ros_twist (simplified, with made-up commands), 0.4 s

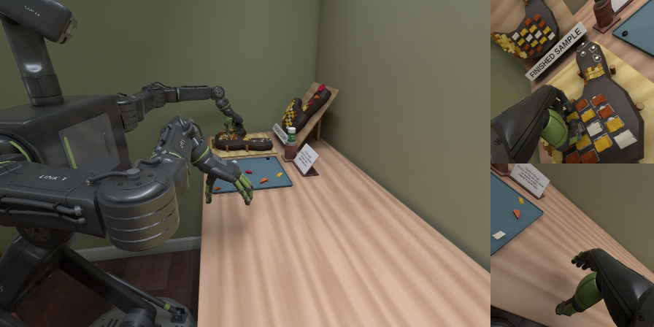R 400 70 87, -1 0 -100, 98 20 -1, 88, tips 15 -5 124, 21 98 125, 4 98 126, -12 99 122, -28 99 105. L 305 725 53, -17 -3 -98, -96 -24 17, 7, tips 18 -31 107, 18 -60 108, 6 -45 65, -10 -42 57, -22 -41 52. Base. Camera 538 -524 461, -13 90 -41, 99 13 -4

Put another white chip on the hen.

right_twist: {linear: {x: 0.000, y: 0.000, z: 0.000}, angular: {x: 0.00, y: 0.00, z: 0.00}}
right_gripper: {position: 0.088}
right_thumb: {thumb_x: 0.000, thumb_y: 0.000, thumb_z: 0.000}
right_index: {index_x: 0.000, index_y: 0.000, index_z: 0.000}
right_middle: {middle_x: 0.000, middle_y: 0.000, middle_z: 0.000}
right_ring: {ring_x: 0.000, ring_y: 0.000, ring_z: 0.000}
right_little: {little_x: 0.000, little_y: 0.000, little_z: 0.000}
left_twist: {linear: {x: 0.009, y: -0.052, z: 0.039}, angular: {x: 0.00, y: -0.03, z: 0.06}}
left_gripper: {position: 0.010}
left_thumb: {thumb_x: 0.000, thumb_y: 0.006, thumb_z: 0.000}
left_index: {index_x: 0.000, index_y: -0.006, index_z: -0.001}
left_middle: {middle_x: 0.000, middle_y: 0.002, middle_z: 0.010}
left_ring: {ring_x: 0.000, ring_y: 0.001, ring_z: 0.006}
left_little: {little_x: -0.001, little_y: -0.001, little_z: 0.003}
cmd_vel: {linear: {x: 0.000, y: 0.000}, angular: {z: 0.000}}
